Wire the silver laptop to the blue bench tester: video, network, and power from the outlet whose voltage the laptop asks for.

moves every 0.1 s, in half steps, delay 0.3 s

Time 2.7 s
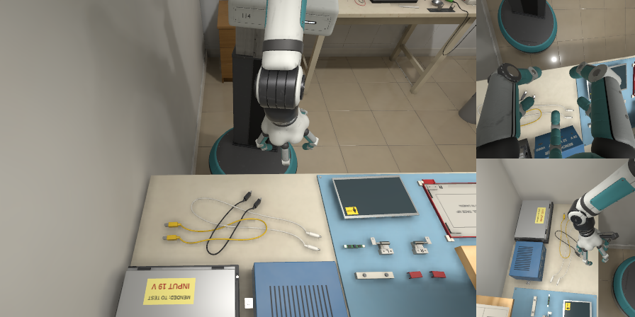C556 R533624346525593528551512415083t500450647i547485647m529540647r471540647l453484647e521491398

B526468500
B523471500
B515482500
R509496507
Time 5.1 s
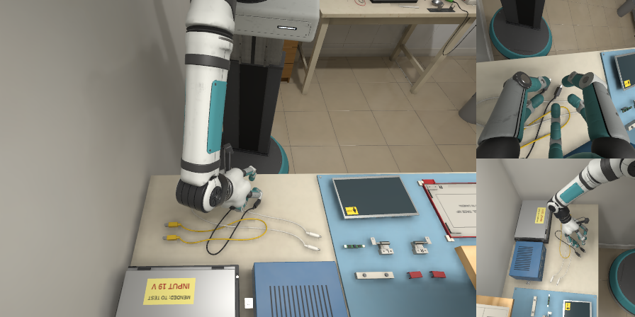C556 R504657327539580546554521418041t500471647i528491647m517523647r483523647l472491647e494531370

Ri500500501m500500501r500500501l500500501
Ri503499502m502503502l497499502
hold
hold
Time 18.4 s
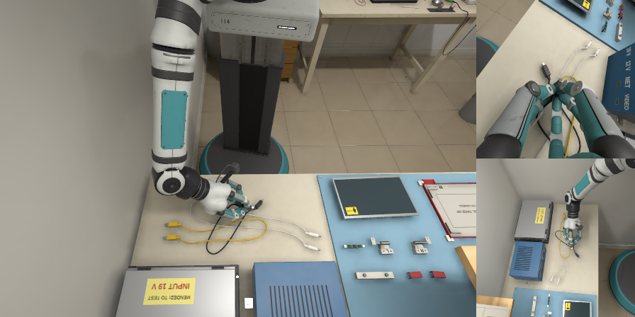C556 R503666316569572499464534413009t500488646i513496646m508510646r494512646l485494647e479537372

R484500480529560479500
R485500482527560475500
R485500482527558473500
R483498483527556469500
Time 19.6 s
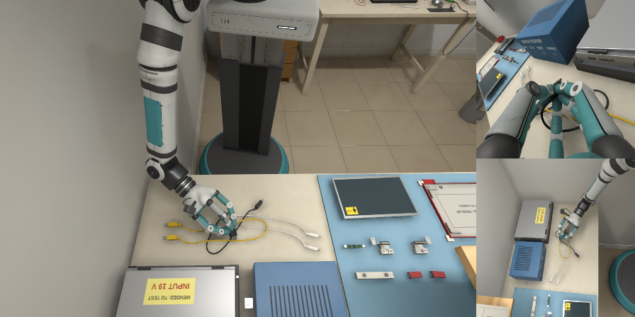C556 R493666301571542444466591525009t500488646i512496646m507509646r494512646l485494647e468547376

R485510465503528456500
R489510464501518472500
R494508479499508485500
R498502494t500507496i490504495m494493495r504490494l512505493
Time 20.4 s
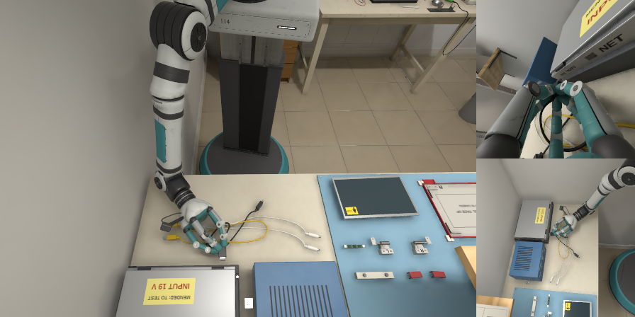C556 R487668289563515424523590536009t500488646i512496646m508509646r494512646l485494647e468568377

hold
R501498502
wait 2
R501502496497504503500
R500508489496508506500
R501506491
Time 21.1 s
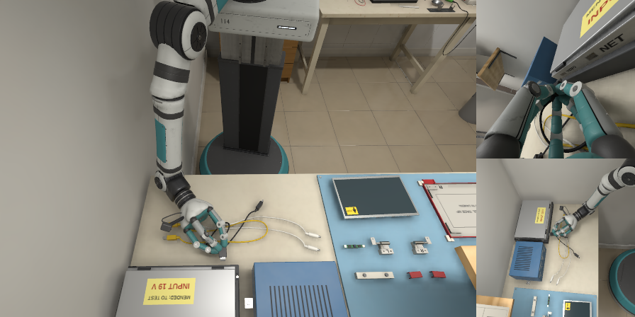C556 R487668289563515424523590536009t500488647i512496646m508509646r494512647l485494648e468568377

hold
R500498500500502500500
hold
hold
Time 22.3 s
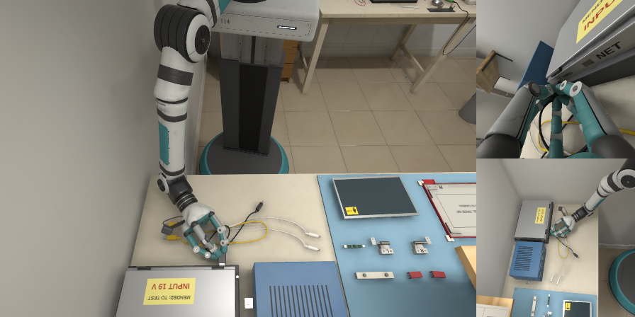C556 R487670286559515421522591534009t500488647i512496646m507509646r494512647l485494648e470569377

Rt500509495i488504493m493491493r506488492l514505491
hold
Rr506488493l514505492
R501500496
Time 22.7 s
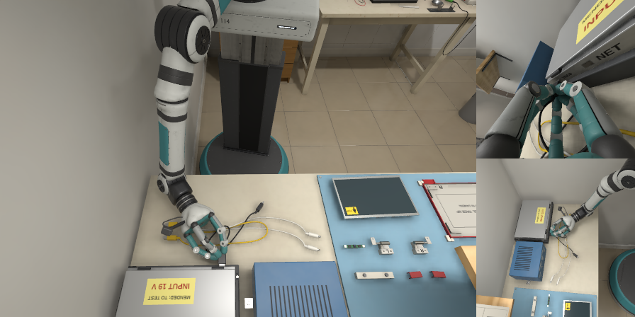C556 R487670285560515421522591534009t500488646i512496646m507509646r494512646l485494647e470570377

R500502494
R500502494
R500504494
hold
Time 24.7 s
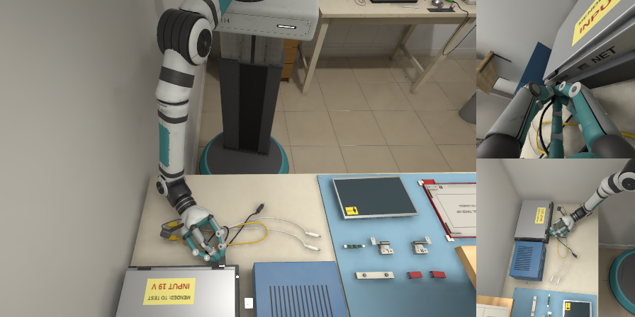C556 R487671284559516421522591534007t500489646i510496645m506509646r495512646l489493646e471572377

R511502500
R509502497
R510502492
R509502490
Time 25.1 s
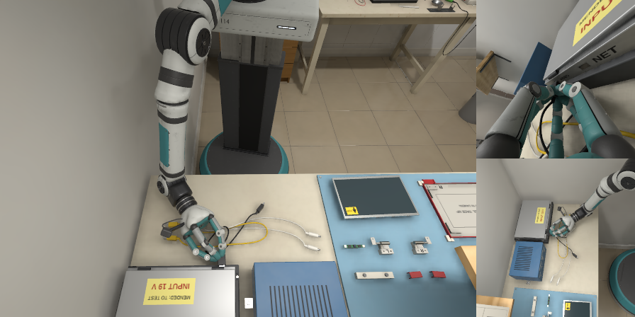C556 R487671284559516421521592534007t500490646i510496645m507509646r496512646l490493646e471571377

R510502488
R509502484
R510502481
R509502478
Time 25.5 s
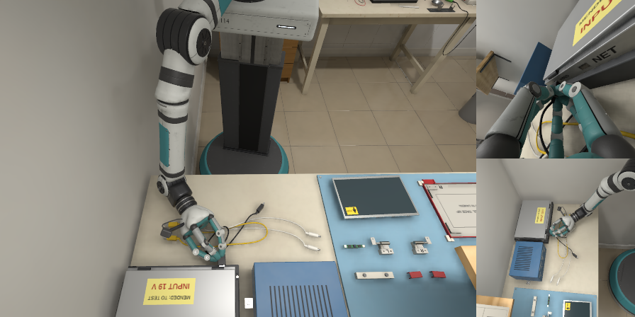C556 R487671284559516421521592534007t500490645i510496645m507509646r496512646l490493646e471571377

R510502475
R509502473
hold
hold
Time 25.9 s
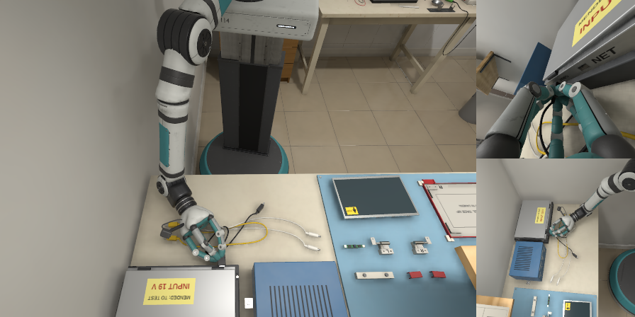C556 R487671284559516421522591534007t500490645i509496645m506509646r496512646l490493645e471572377

hold
hold
hold
hold
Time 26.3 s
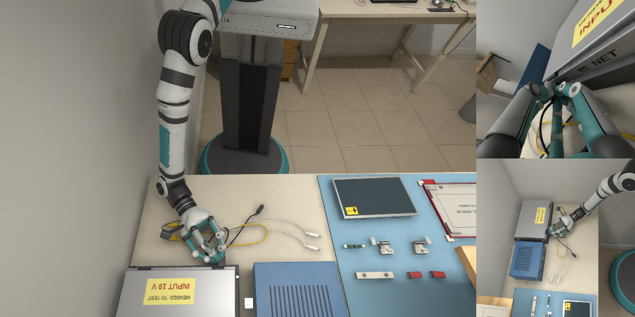C556 R487671283559516421522591534007t500490645i509496645m506509646r495512646l490493645e471572377

hold
R511502494
R510502509
R510502511
R508502512t500524482i469511472m480472471r518469471l531515472
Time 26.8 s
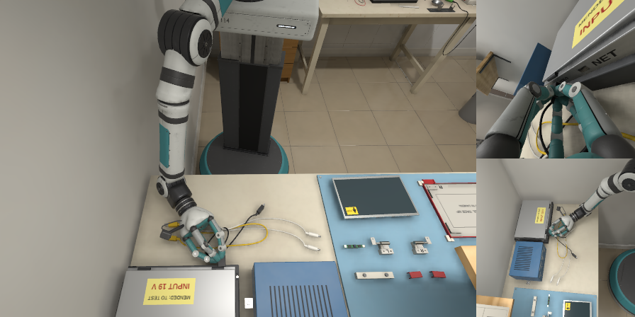C556 R487671283559516421522591534007t500490645i509496645m506509646r495512646l490493645e471572377

R510502509t500516488i478508481m486480480r513477480l522512481
R509502507t500499497i497502495m498497494r500494494l503505495
R507502508504498501500t500487501i512497501m507510500r491507500l488500501
R506502511508498504500t500486501i514496502m508512501r489509501l487499501
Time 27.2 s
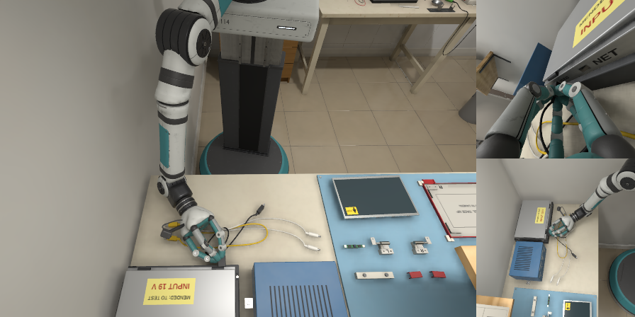C556 R487671283559516420521592534007t500489646i510496645m507509646r496512646l490492645e471571376

R502502512508498505500t500489502i515496503m508514502r489510502l487500502
R498504511510500505500t500496501i508498502m507515503r495505502l493500502
R493504511512502504500i502500501m506514503r499501501l497500501
R492504513513500506500m506514503
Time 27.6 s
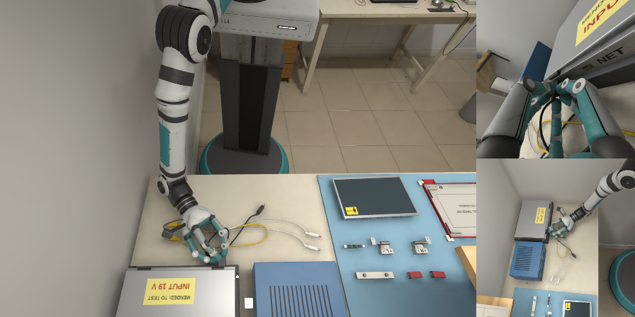C556 R488670284559519421519591536021t500479646i518494645m511511644r489516645l482493645e471568376

R489502517511500507500m505513503l501500500
R486498520511502507500
R482494526511502507500
R475490532511500507500
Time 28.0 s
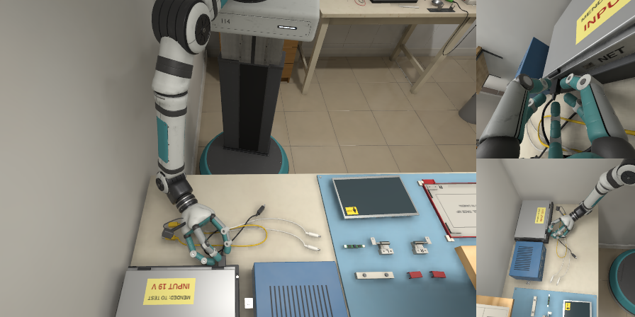C556 R487670285558528423514589543034t500475647i525492647m515519646r485521647l476492647e471562375

R471486538510500505500m501502501
R468480541506498506500m500499500
R476464540501490515500m498494499
R489450536496478525500m497493499
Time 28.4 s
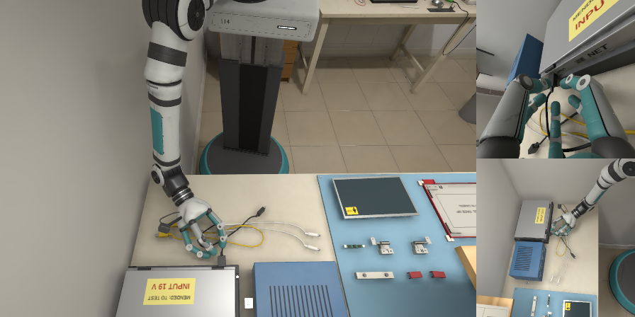C556 R484670289556537426509586550039t500475647i524492647m518528648r486520647l476492647e468554376

R509454526490464538500m497493499
R523468517485452546500m498496499
R530480513483446547500
R530486513481444547500
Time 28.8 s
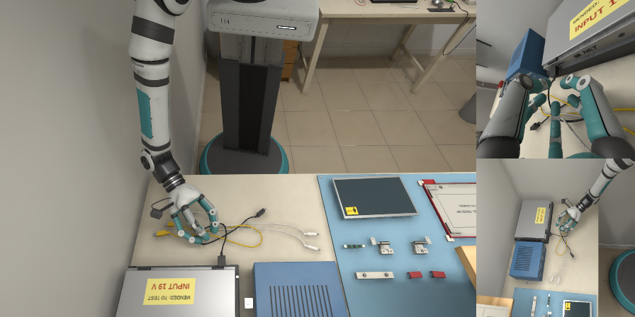C556 R479663298556544430496586551037t500475647i524492647m517524648r485520647l476492647e464542378

R530490513480444545500
R529492511479442542500
R527494511477440538500
R527496509476438534500
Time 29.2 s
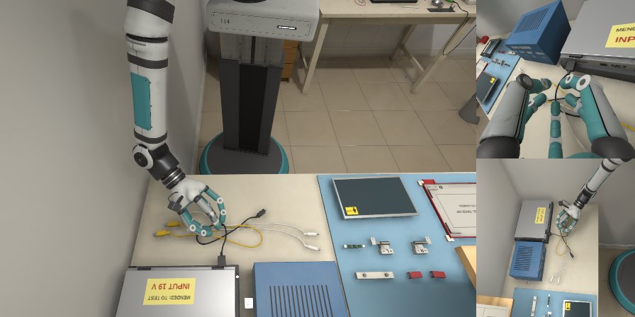C556 R484659301562557446451582530034t500475647i524492647m515521647r485520647l476492647e468533378

R527498511475438530500
R526500512474436528500
R526500512475434526500
R527500509478434521500
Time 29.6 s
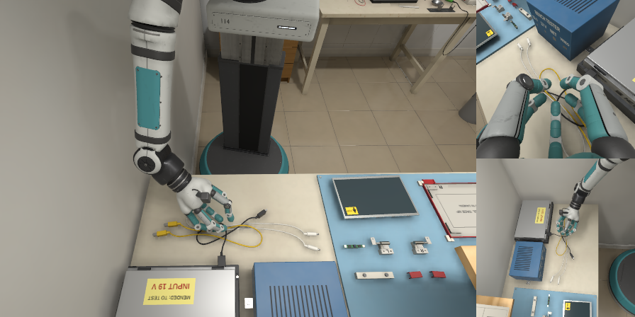C556 R491658304564568464425565488034t500475647i524492647m515521647r485520647l476492647e473529376

R527502509478432516500
R525504510478430514500
R525504510481430511500
R527504509482430509500
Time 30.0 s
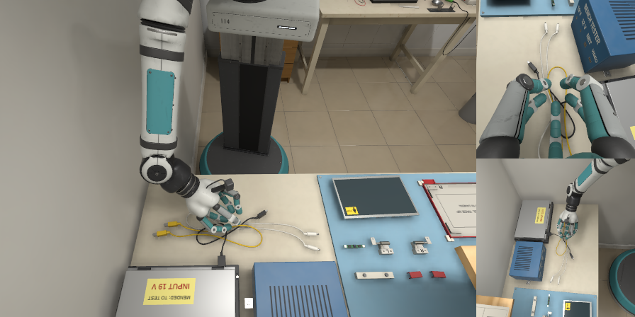C556 R496658306563575482432543441034t500475647i524492647m515521647r485520647l476492647e478529374

R527508511485428505500
R527512511487426505500
R529516511489426504500
R529518509490430502500
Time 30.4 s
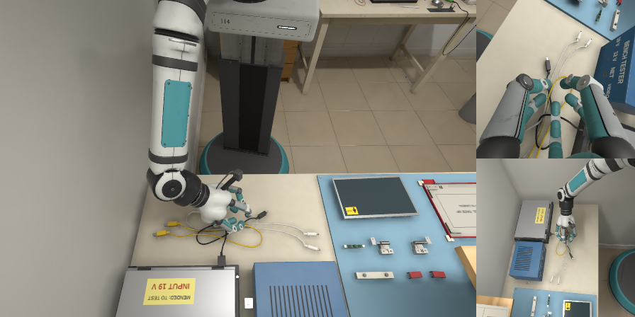C556 R502660309561580503469527409034t500475647i524492647m515521647r485520647l476492647e483533372

R525526510494440502500
R520532510498454501500
R511522507498476501500
R503506503498492501500
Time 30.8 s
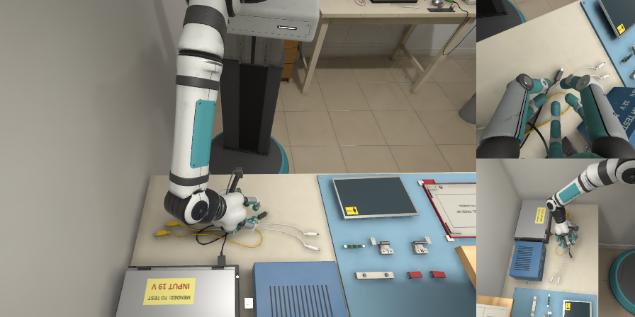C556 R508664311550582527521518404034t500475647i524492647m515521647r485520647l476492647e491543368

hold
R499498503
hold
hold
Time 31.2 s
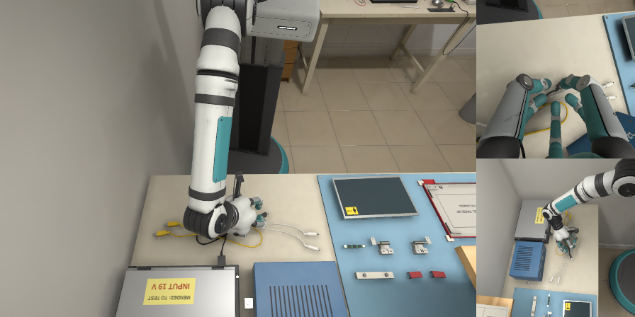C556 R511668312542583536542517411034t500475647i524492647m515521647r485520647l476492647e495550367

hold
R514502503504514494500t500498500i501499500m501501500r499502500l498499500
R532508506509528488500t500495500i505498500m503504500r497504500l495498500
R539512507510534486500t500495500r497505500l494498500
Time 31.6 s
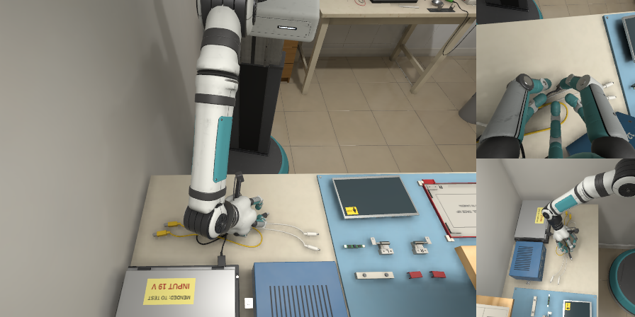C556 R511669312542583536542517411034t500475647i524492647m515521647r485520647l476492647e495550367

R537512508508532487500t500496500l496499500
R524520506503520490500
R508526504m501501500
R498522501
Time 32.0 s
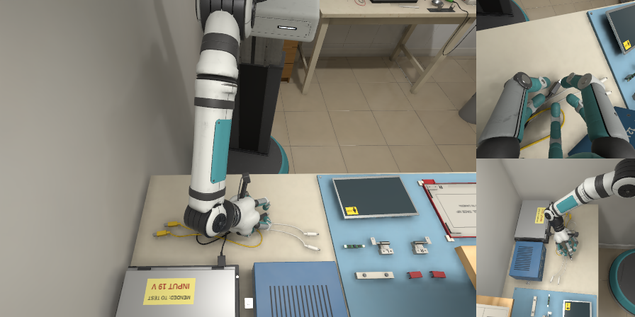C556 R517670313553578532528520406042t500471647i527491647m517523647r483523647l473491647e495552367

R494514502500500500500t500502500i497501500m499498500r501498500l502501500
R494508502t500506500i495502500m497496500r503496500l505502500
R492506503r502496500
R491506505t500503499i496502498m498497499r500496499l504501499
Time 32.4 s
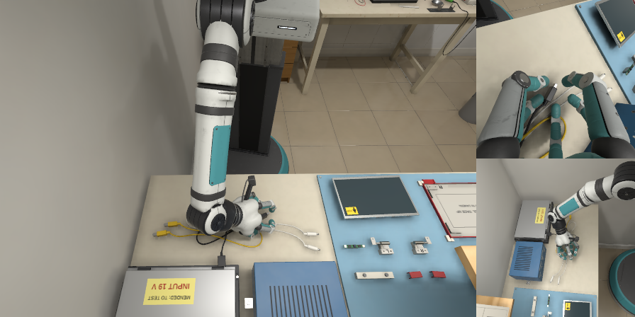C556 R520675313559576528520520404046t500469647i529490647m518525647r482525647l471491647e494556367

R491506505t500506498i491503496m495493497r503492497l508503497
R492506503t500501500i499500500m499499500r497498501l499500501
R494506502r495500503
Rt500498501r493502503
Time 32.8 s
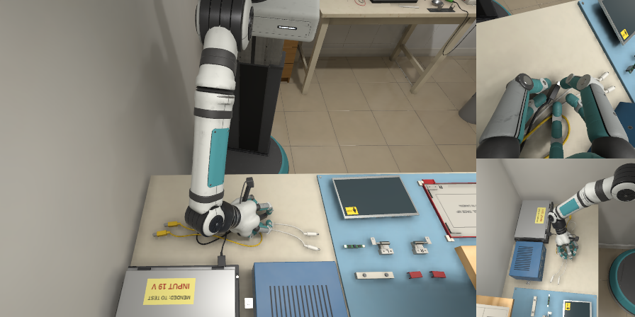C556 R519677313559576528520520404035t500474647i524492647m516521647r488522646l477492646e494558367

R497504503r491503503l494500502
Rt500502500i499500500m499499500r494500502l497500502
Rt500505500i495502500m497496500r498497502l501502502
Rt500508500i492503500m495493500r500495502l505503502
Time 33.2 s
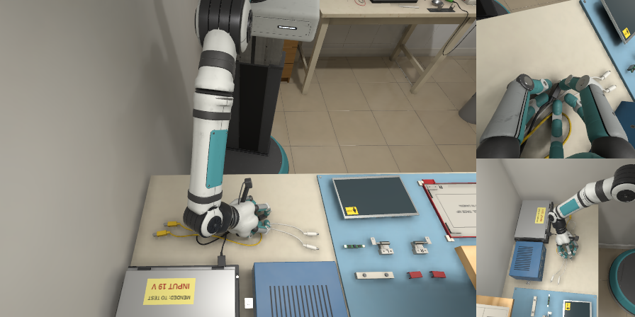C556 R518677313559576528520520404029t500476647i523493646m514520646r491518645l481493645e493559368

Rt500510500i490503500m494492500r501493502l507504501
Rt500505500i495502500m497496500r499496501l503503500
Rt500505500i499500500m497496500r497499501l500501500
Rt500503499i493502497m497496498r500495498l505503498
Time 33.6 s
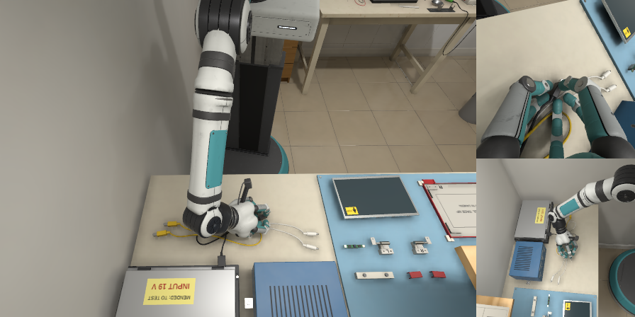C556 R517678312559576528520520404022t500480647i519494647m512517647r493516645l483493646e493560368

Rt500506497i489504494m495493495r503491495l510504495
Ri488504495r503490496
R499500504l510504495
hold
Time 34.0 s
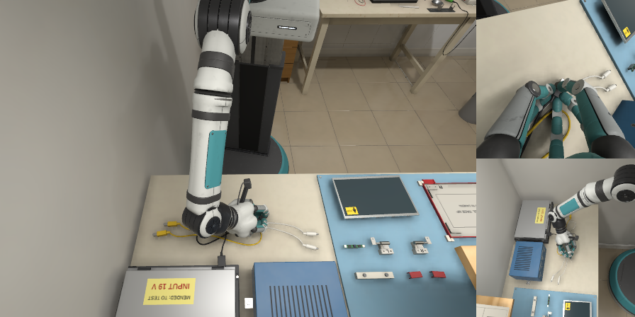C556 R517678312559576528520520404012t500487647i517495648m508511647r494514646l485494647e493560368

R501498504t500505497i488504493m495494496r504490495
R501496504t500504498i489503494m496495497r503491496
R501492504t500505497i489503494m495494496r503491495
R499488504t500506497i489503495m494493496r504490494l511505494
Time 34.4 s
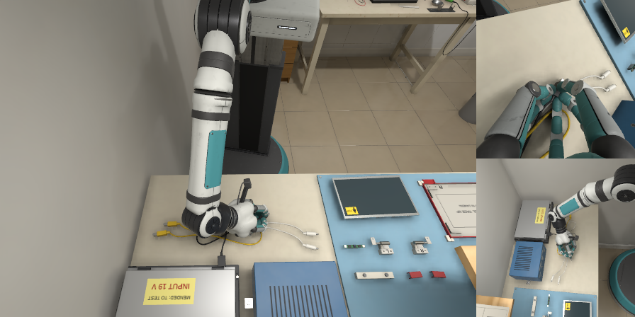C556 R517677313559575528520520404010t500488646i516495648m508510646r494513647l487494647e493560368

R499480504t500505497i492503496m495494496r503491495l510505495
R499472503
R499468503
R498464501
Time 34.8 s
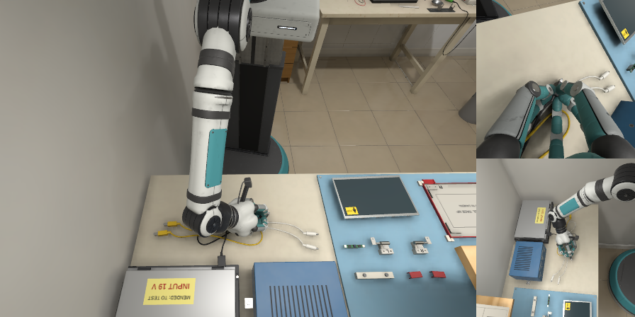C556 R517676313559576529520520404009t500488646i512496646m508510646r494512647l487494647e493558368

R499464503
R499468503
R499480503
hold
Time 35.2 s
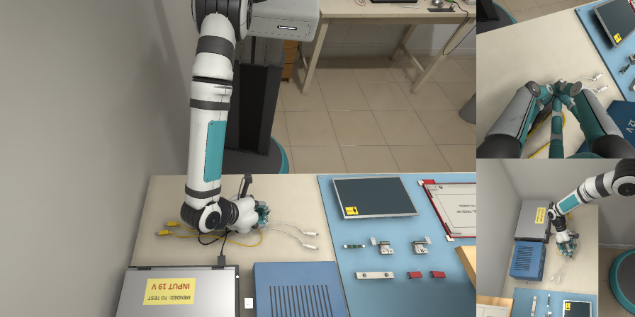C556 R517670313559576528520520404009t500488646i511496646m508510646r494512647l488494647e493551367

hold
hold
hold
hold
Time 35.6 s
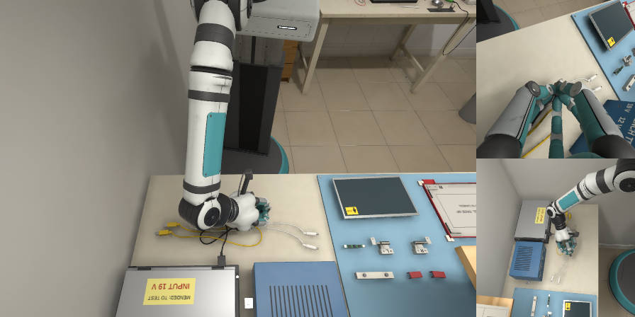C556 R517666313559576528520520404009t500488646i511496646m508510646r494512647l488494647e493547367

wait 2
R494498494506530498500
R493498486511558496500
R491498486517568494500t500506497i492502496r504490495l510506494
R493500488519568495500i491503495m494493495r505489494l511506493
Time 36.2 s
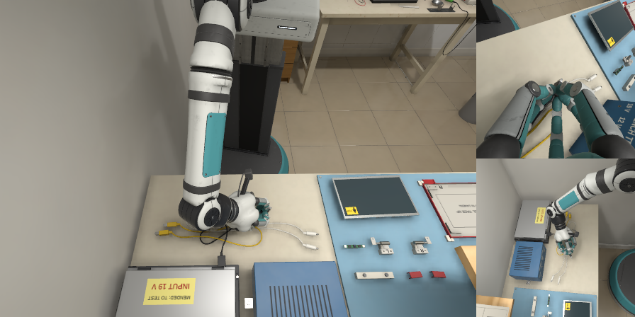C556 R517666313560575527518521404009t500488646i511496646m508510646r494512647l488494647e493547367

R493500488521568494500i493502496m495494496r504490495l510506494
R494498489523566492500i492503495m494492495r504489494l511506493
R495498491526566489500t500507496i490503494m493491494r505488493l512506492
R496498489527564486500t500508496l513507492
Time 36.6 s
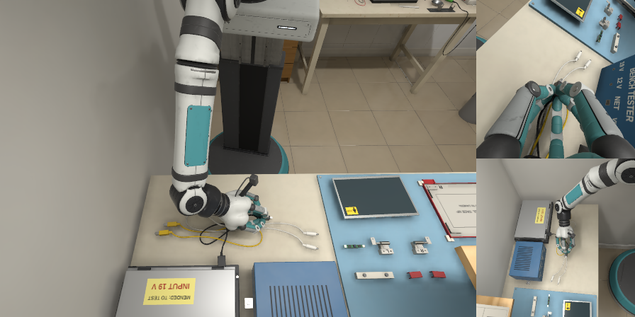C556 R516666308570571504471534410009t500488646i511496646m508510646r495512647l488494647e488543369

R496500489527562482500r505487492
R496500489529560479500
R495500491529558475500
R497498491530558470500
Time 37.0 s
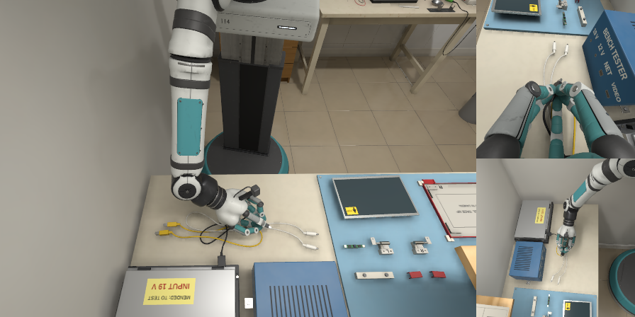C556 R516666305573566482438553442009t500488646i510496645m508510646r495512647l488494647e485539370

R497500491530556466500
R497500491527552463500
R496502489525550457500
R496500489524548453500
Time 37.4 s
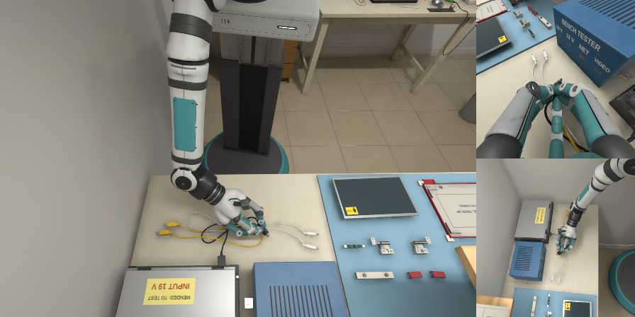C556 R515666302574558464435574486009t500488646i510496645m508510646r495512647l488494647e483540371

R496502489520546450500t500507496i491503495r505488493l511506493
R497502486518544449500t500508495i490503494r505487492l513507492
R496502484515540446500t500507496i491503495r505488493l511506493
R498502482512538445500t500508495i490503494l513507492
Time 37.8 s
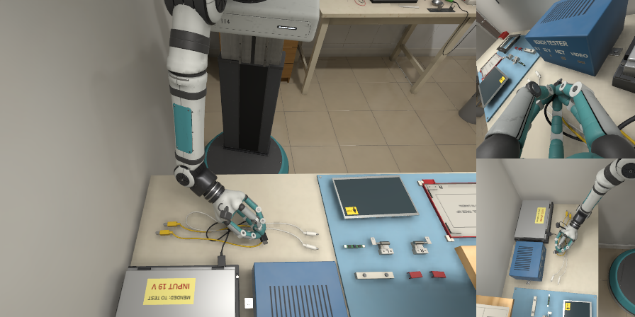C556 R514666298573542447464591522009t500488646i510496645m508510646r495512647l488494647e481545371

R498508475507530455500
R499512473502518470500r505487492
R498508482499508485500t500506497i492503496m494492495r504489494l511506494
Ri493502496m495493495l509506494
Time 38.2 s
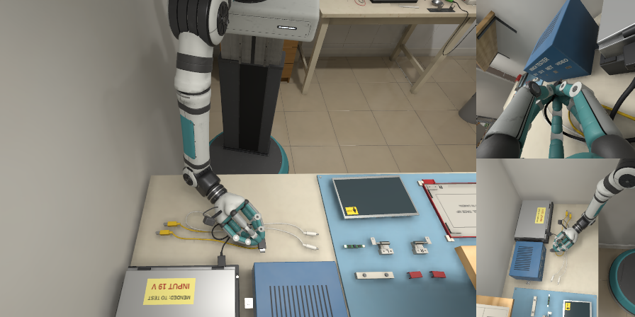C556 R513667294568521429510593537009t500488646i510497645m508510646r495512647l488494647e481556371

Rt500505497r503490495
Rm495494495
R500498500m495494496l509506495
R501502491501500497500
